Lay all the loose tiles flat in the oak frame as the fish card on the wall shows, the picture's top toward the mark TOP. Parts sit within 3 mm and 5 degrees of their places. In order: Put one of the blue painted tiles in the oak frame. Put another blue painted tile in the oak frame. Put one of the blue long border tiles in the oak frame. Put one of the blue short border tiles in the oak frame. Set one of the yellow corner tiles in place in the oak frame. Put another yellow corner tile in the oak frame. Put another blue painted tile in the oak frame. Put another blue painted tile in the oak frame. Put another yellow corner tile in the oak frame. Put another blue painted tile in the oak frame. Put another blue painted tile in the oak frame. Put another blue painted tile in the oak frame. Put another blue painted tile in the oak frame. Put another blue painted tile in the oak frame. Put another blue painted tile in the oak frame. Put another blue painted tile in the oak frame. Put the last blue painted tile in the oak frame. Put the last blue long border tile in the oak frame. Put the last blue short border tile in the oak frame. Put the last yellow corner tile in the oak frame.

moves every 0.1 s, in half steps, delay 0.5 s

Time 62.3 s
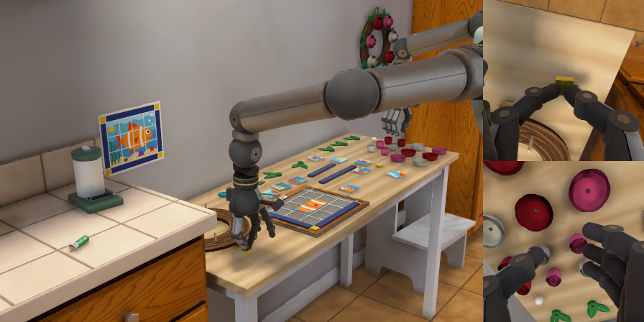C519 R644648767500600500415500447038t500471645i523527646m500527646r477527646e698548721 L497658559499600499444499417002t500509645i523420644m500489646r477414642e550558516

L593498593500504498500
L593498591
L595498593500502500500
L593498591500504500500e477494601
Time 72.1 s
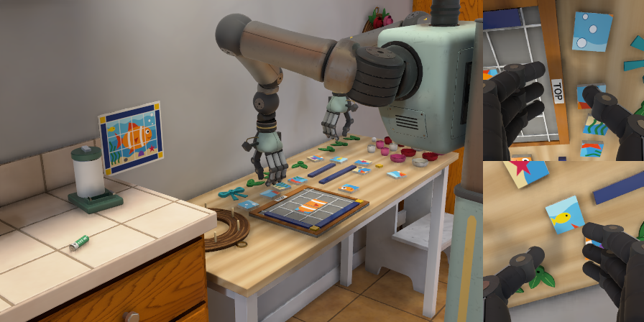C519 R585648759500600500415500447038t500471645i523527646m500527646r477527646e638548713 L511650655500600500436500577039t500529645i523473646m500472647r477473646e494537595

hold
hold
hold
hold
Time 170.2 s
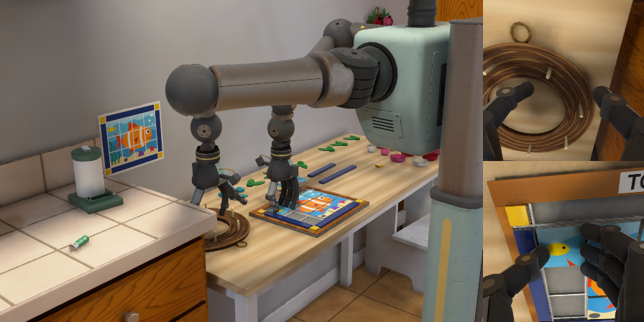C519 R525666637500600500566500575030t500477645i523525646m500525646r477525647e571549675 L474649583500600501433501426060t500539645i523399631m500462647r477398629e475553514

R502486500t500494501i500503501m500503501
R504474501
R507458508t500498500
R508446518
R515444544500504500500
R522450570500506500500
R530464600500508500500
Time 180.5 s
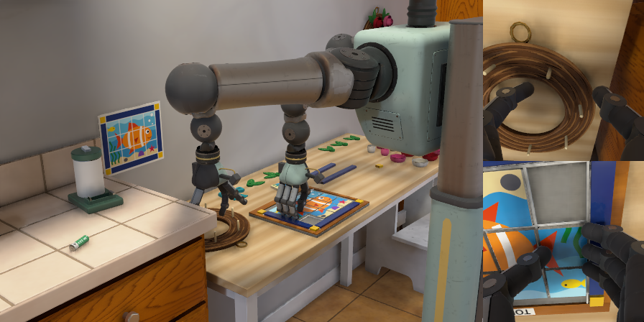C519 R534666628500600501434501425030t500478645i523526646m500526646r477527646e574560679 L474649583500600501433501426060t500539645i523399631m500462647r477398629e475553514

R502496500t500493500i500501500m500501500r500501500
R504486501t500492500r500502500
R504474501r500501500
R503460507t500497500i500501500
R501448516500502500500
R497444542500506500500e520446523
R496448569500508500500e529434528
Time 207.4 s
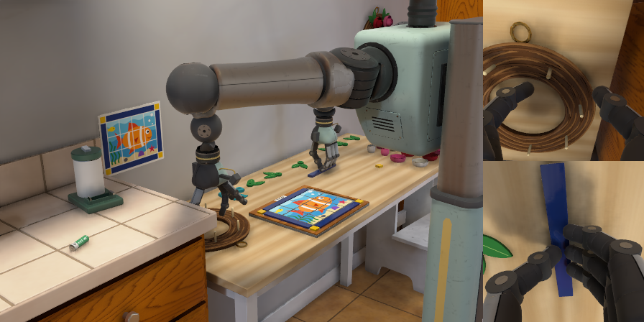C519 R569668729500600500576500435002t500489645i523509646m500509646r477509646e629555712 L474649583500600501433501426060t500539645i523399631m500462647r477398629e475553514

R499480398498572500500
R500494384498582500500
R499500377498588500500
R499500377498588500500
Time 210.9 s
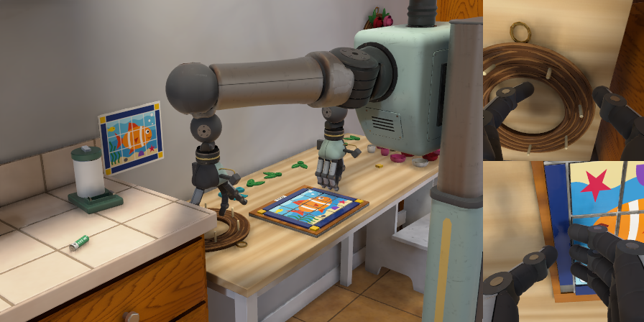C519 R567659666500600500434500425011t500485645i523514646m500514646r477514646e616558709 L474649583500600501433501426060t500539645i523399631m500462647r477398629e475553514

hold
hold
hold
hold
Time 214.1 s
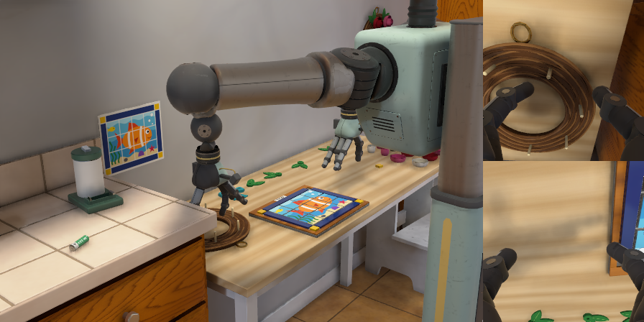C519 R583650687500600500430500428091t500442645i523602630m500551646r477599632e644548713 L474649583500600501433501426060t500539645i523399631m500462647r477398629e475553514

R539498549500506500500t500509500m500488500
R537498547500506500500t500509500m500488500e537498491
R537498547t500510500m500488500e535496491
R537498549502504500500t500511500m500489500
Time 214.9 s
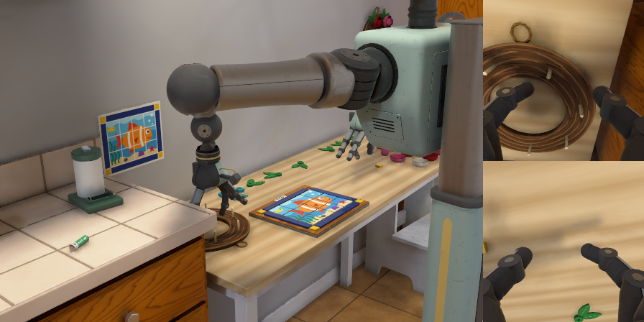C519 R599650708500600500425500434047t500459645i523602630m500524647r477599632e666548710 L474649583500600501433501426060t500539645i523399631m500462647r477398629e475553514

R539498547502506500500t500502499m500496499
R537498547t500505498i500498502m500490496r500502499
R534498544500504498500t500503500i500501499m500500499r500503497e507496497
R531498539500504498500t500502500m500501500e502494498
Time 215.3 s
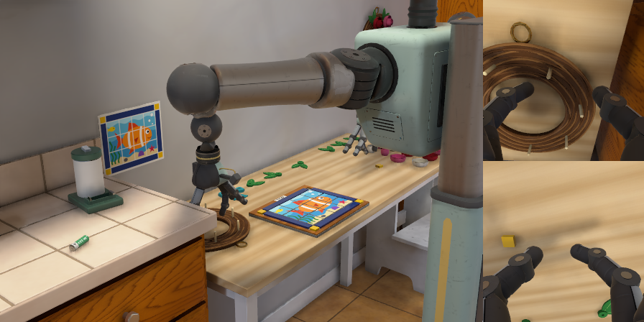C519 R607650718499600500423499436026t500471645i523602630m500515647r477599632e674549708 L474649583500600501433501426060t500539645i523399631m500462647r477398629e475553514

R524498532500504500500t500505499i500499501m500496499r500500499
R516498520t500501500i500501499m500503501r500502499
R511498508m500502501
Rt500502501m500505502
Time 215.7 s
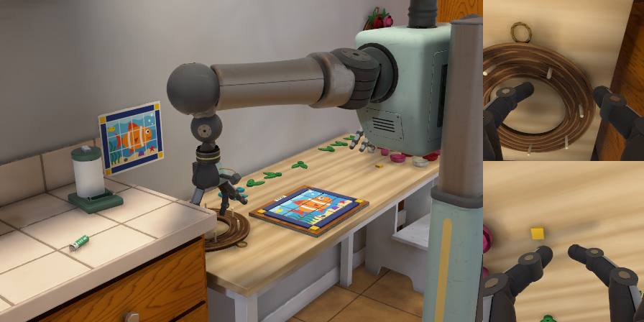C519 R615650729499600500421500439013t500479645i523602630m500511646r477599632e679551706 L474649583500600501433501426060t500539645i523399631m500462647r477398629e475553514

Ri500502498m500503501
hold
R500498500t500501500
R500508500
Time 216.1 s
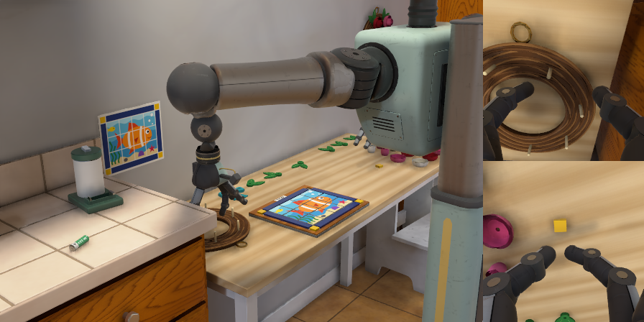C519 R620650736500600500419499441007t500483644i523601631m500508645r477601630e681550705 L474649583500600501433501426060t500539645i523399631m500462647r477398629e475553514

R500522498500502500500
R498538498
R496552499502504500500
R498554500
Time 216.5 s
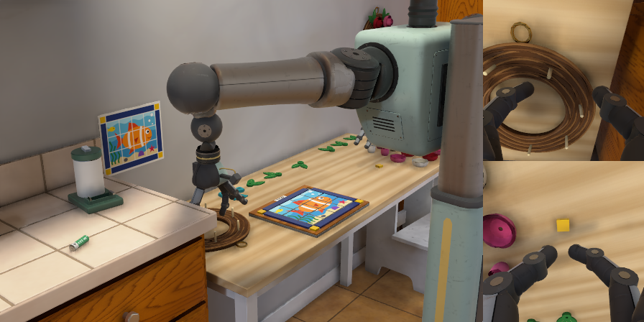C519 R621650736500600500419500441010t500484645i523601631m500513647r477603629e681550705 L474649583500600501433501426060t500539645i523399631m500462647r477398629e475553514

R500552500500502500500
R500544498
R500530498
R500516498
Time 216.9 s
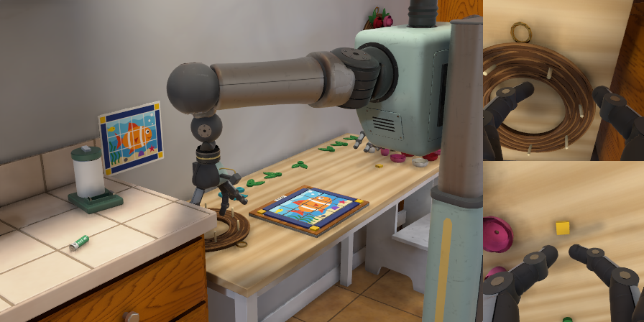C519 R621655736500600500419500441010t500485645i523601631m500513647r477603629e679552706 L474649583500600501433501426060t500539645i523399631m500462647r477398629e475553514

hold
hold
Rt500501500m500498500
Rt500505500i500502498m500495500
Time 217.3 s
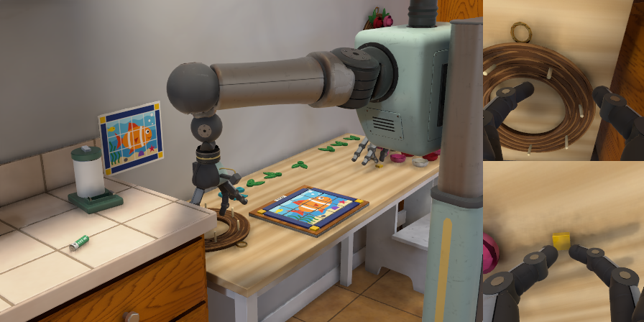C519 R620665737500600500418500443010t500485645i523601631m500513647r477603629e676555707 L474649583500600501433501426060t500539645i523399631m500462647r477398629e475553514

hold
Rm500499500
Rt500506500m500500499
hold
Rt500506500
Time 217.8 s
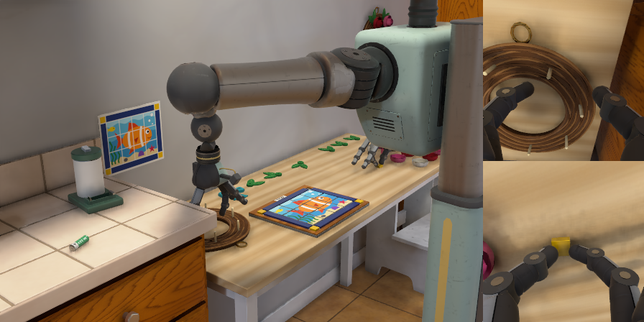C519 R620668736500600500418500443010t500485645i523601631m500513647r477603629e675556708 L474649583500600501433501426060t500539645i523399631m500462647r477398629e475553514

Rt500502499m500494498
Rt500504497i500500499m500488496r500495504
Rt500505497i500498502m500486495r500494505
Rt500506496i500496503m500486494r500494505
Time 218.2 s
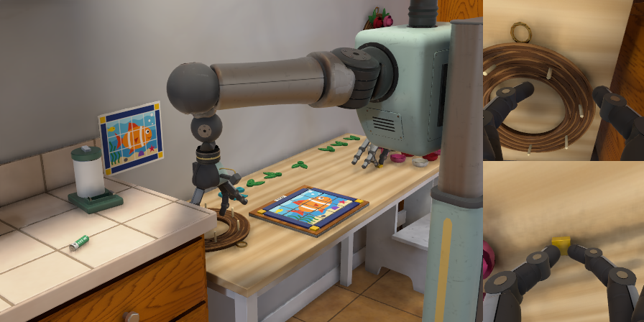C519 R620668737500600501418500443007t500487645i523600631m500512647r477603629e675556708 L474649583500600501433501426060t500539645i523399631m500462647r477398629e475553514

Rt500508496i500497503m500485494r500494505
Ri500496503m500484493r500494505
Rt500510496i500495503m500483493r500493505
Rt500510495m500482492r500493505
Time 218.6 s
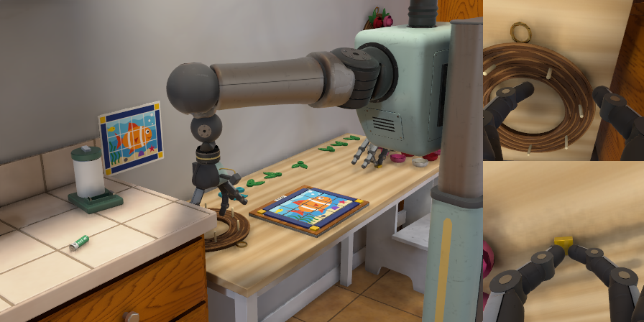C519 R620668736500600500418500443002t500492645i523600632m500512647r477603629e675556708 L474649583500600501433501426060t500539645i523399631m500462647r477398629e475553514

Rt500511495i500498501m500481491
Ri500501499m500480491r500495503
hold
R504500499i500503498
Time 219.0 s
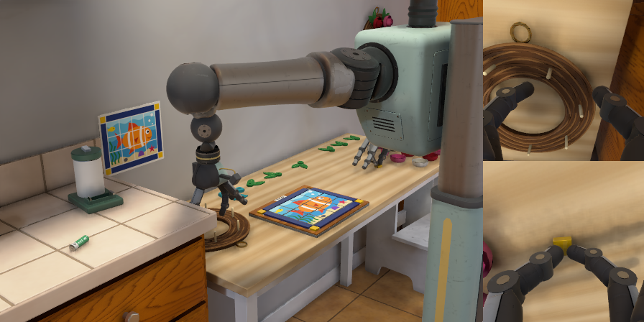C519 R620668736500600500418500443002t500491644i523595635m500511646r477595636e675556708 L474649583500600501433501426060t500539645i523399631m500462647r477398629e475553514

R504496499r500497502
R504488499
R500476498
R495462493
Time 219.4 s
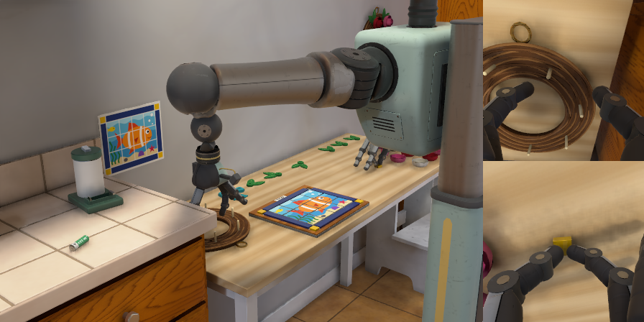C519 R620668736500600500418500443002t500491645i523586642m500511646r477587641e675556708 L474649583500600501433501426060t500539645i523399631m500462647r477398629e475553514

R486454487t500512494i500503498r500501499
R465456470500498500500
R442468453500494500500
R419482436500492498500r500498501
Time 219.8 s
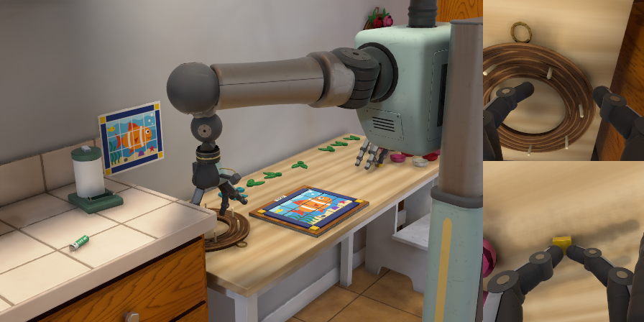C519 R620667736500600500418500443002t500491645i523586642m500510647r477584643e676556707 L474649583500600501433501426060t500539645i523399631m500462647r477398629e475553514

R406494423500490498500
R399498418500488500500
R397498415498490502500
R399498418498490502500e395500513
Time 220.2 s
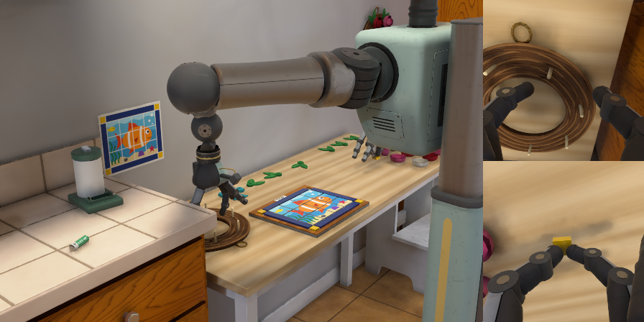C519 R615658732500600500419500442002t500491645i523586642m500510647r477584643e677553707 L475649583500600501433501426060t500539645i523399631m500462647r477398629e475553514

R399500416500490500500e388496509
R399498416500490500500e384500500
R399498418500490502500e382504490
R402502420500490500500
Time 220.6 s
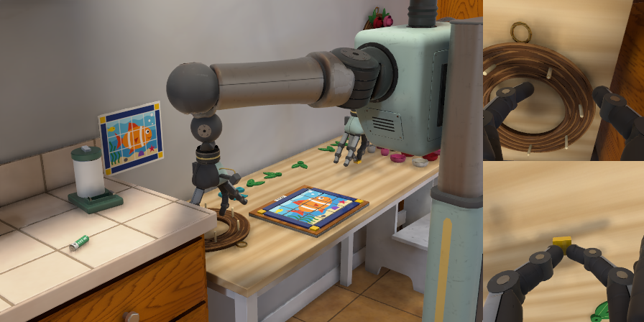C519 R597657718501600501423501436002t500491645i523586642m500510647r477583643e662553712 L474649583500600501433501426060t500539645i523399631m500462647r477398629e475553514

R406502423500490500500
R426514435500492502500
R444520454500494502500
R469522473500496502500
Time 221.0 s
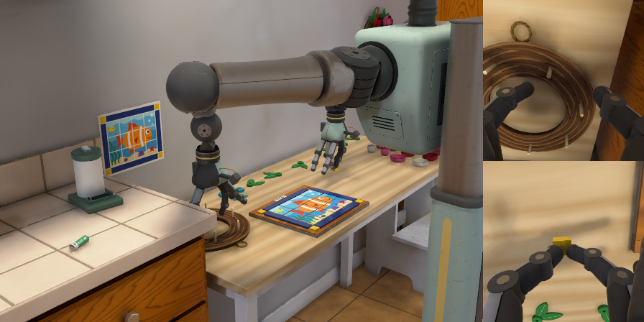C519 R574657700500600501428501431002t500491645i523586642m500510647r477582644e638552713 L474649583500600501433501426060t500539645i523399631m500462647r477398629e475552514

R488518489
hold
R502502500
hold
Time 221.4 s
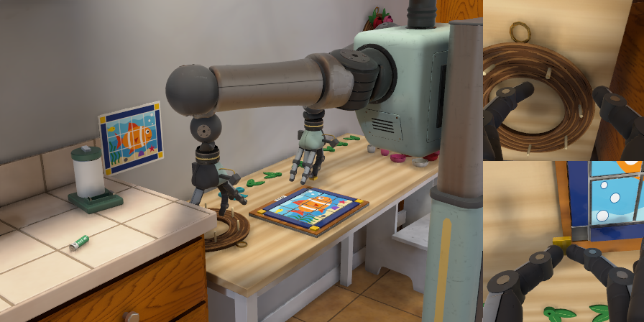C519 R553659683501600501433501426002t500491645i523586642m500510647r477582644e615555709 L474649583500600501433501426060t500539645i523399631m500462647r477398629e475553514

hold
R504504501
R504510501
R504514499
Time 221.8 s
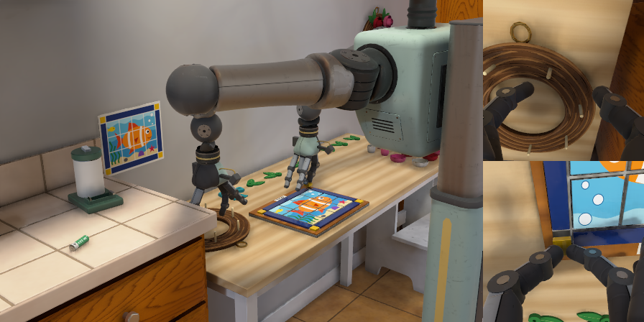C519 R549662681500600501434501425002t500491645i523586642m500510647r477582644e610558707 L474649583500600501433501426060t500539645i523399631m500462647r477398629e475553514

R504514499
R504514499e491502496
R502510500e491500496
Re494504499
R502504500 Le499504504
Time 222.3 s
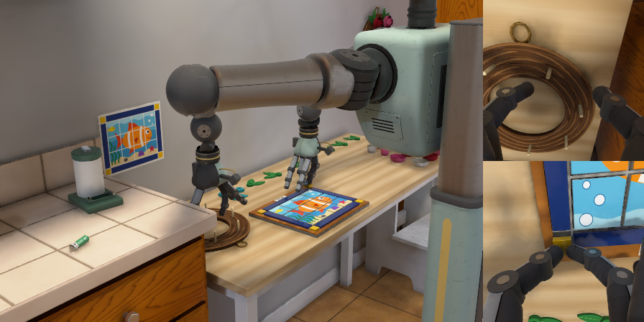C519 R550664681500600501434500425002t500491645i523586642m500510647r477582644e610559707 L474649583500600501433501426060t500539645i523399631m500462647r477398629e475553514

hold
hold
hold
Rt500512494i500503498m500482491r500499500
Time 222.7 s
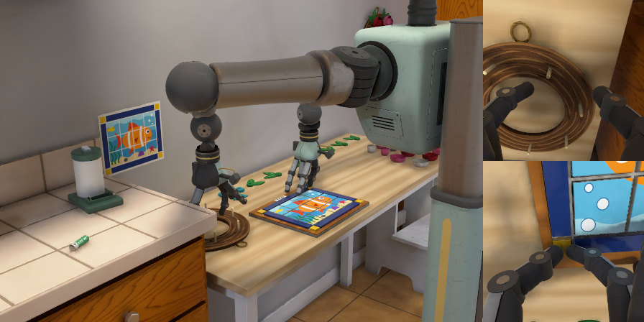C519 R550666681500600501434501425002t500490645i523586642m500510646r477582644e609559706 L474649583500600501433501426060t500539645i523399631m500462647r477398629e475552514

R504502501t500500498i500504497m500494496r500504497
Rt500479501i500511492m500517501r500512492
R502498500t500469501m500533500r500514492
R504486501t500468502i500516487m500538501r500513491
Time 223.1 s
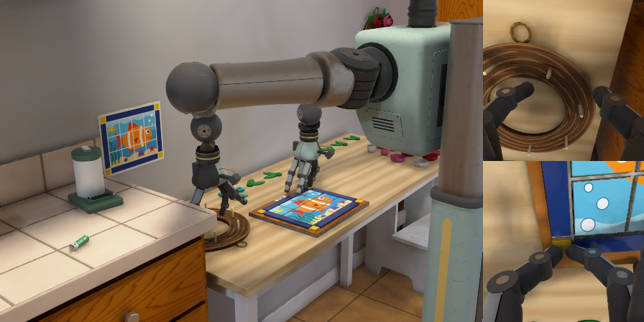C519 R550666681500600501434500425002t500490645i523587642m500510646r477582644e609559706 L474649583500600501433501426060t500539645i523399631m500462647r477398629e475553514

R502474498500498500500t500472500i500511491m500539500r500511492
R506458499500494500500t500484499m500520499r500508493
R512442500500486500500t500492499m500504500
R529430506500470500500t500497499m500496500
R547428510500452500500m500495501r500503497
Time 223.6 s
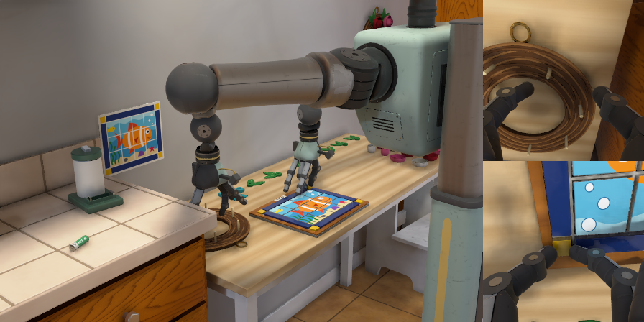C519 R550666681500600501434501425019t500479645i523592638m500516645r477591638e609559707 L474649583500600501433501426060t500539645i523399631m500462647r477398629e475553514

R561432513500434500500
R570442515500422498500r500504496e565430510
R576458518500416498500r500504496e565436503
R576474518500412498500e571460505
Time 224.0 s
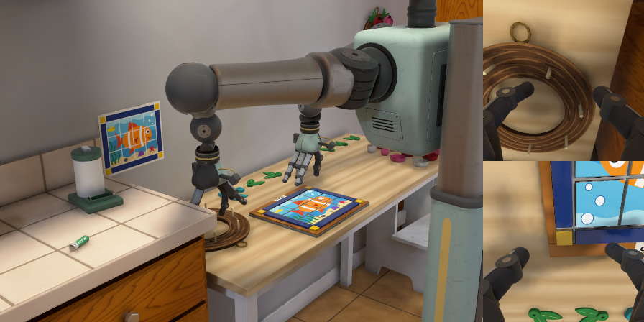C519 R551658681500600501438500422079t500454645i523602630m500550646r477601631e611554708 L474649583500600501433501426060t500539645i523399631m500462647r477398629e475553514

R578490518500412498500e576484508
R578496518500414498500e573492505
R570500515500422498500e569504504
R561500513500430500500
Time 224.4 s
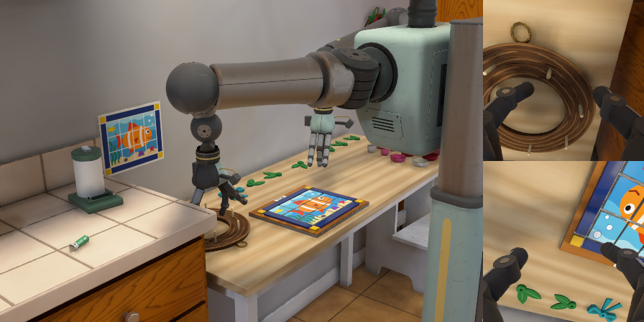C519 R563644684500600501480501402075t500453645i523603629m500546647r477600632e624542710 L474649583500600501433501426060t500539645i523399631m500462647r477398629e475553514

R541500509500452500500
R525500505500472498500
R512500502500486498500
R504498499
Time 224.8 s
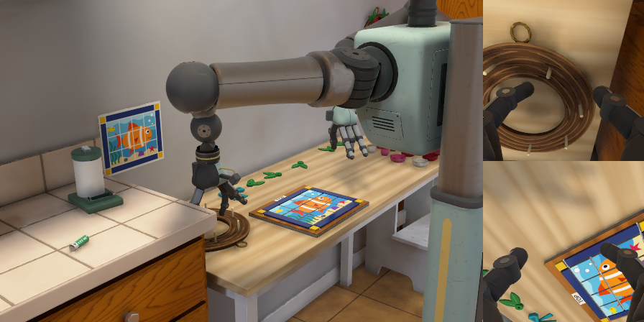C519 R577640687500600500536501407075t500453645i523603629m500546647r477599632e641536711 L474649583500600501433501426060t500539645i523399631m500462647r477398629e475552514

R502498498
hold
hold
hold
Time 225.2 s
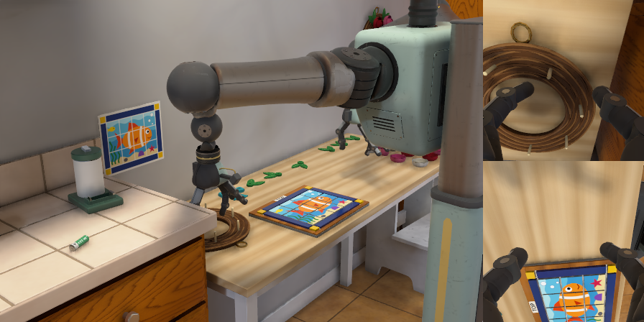C519 R588640690500600500573500431075t500453645i523603629m500546647r477599632e651537711 L474649583500600501433501426060t500539645i523399631m500462647r477398629e475553514

hold
hold
hold
hold
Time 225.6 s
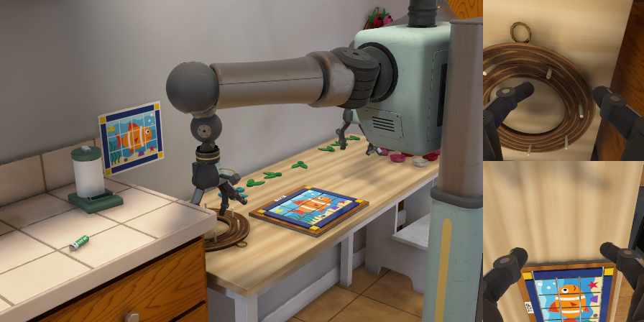C519 R589640690500600500575500434075t500453645i523603629m500546647r477599632e651537711 L474649583500600501433501426060t500539645i523399631m500462647r477398629e475552514

hold
hold
hold
hold
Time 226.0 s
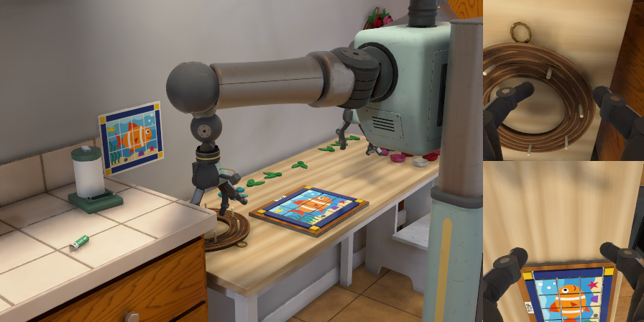C519 R589640690500600500575500434075t500453645i523603629m500546647r477599632e651537711 L474649583500600501433501426060t500539645i523399631m500462647r477398629e475552514

done
